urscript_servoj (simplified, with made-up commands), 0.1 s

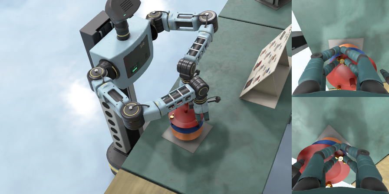R joints 89 25 -87 88 -92 90 -68, 503 -60 966, 4 3 -100, 67 -75 0, 0, tips 19 -5 131, 19 7 131, -19 14 132, -19 -12 131. L joints 97 22 -96 108 -85 88 80, 390 22 967, 1 5 -100, 100 -9 0, 0, tips 18 6 130, 19 -7 130, -19 -9 131, -19 18 132. Torso joints 693. Base. Camera 1009 -953 2292, -46 49 -74, 81 57 -13
right: servoj([1.5485, 0.4365, -1.5206, 1.5442, -1.6123, 1.5641, -1.1939])
right: rq_move(255)
right: set_thumb([0.019, -0.005, 0.131])
right: set_index([0.019, 0.007, 0.131])
right: set_middle([-0.019, 0.014, 0.132])
right: set_ring([-0.019, -0.012, 0.131])
left: servoj([1.6954, 0.3780, -1.6684, 1.8813, -1.4892, 1.5380, 1.4036])
left: rq_move(255)
left: set_thumb([0.018, 0.006, 0.130])
left: set_index([0.019, -0.007, 0.130])
left: set_middle([-0.019, -0.009, 0.131])
left: set_ring([-0.019, 0.018, 0.132])
set_torso([0.693])
set_base([0.000, 0.000, 0.0000])

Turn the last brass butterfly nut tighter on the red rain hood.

right: servoj([1.5528, 0.4406, -1.5258, 1.5454, -1.6319, 1.5714, -0.8282])
right: rq_move(254)
right: set_thumb([0.019, 0.006, 0.125])
right: set_index([0.019, -0.009, 0.122])
right: set_middle([-0.019, -0.005, 0.122])
right: set_ring([-0.019, 0.007, 0.122])
left: servoj([1.6956, 0.3787, -1.6686, 1.8820, -1.4893, 1.5383, 1.4024])
left: set_thumb([0.018, 0.005, 0.129])
left: set_index([0.019, -0.003, 0.129])
left: set_middle([-0.019, -0.005, 0.129])
left: set_ring([-0.019, 0.010, 0.129])
set_base([0.000, 0.000, -0.0002])
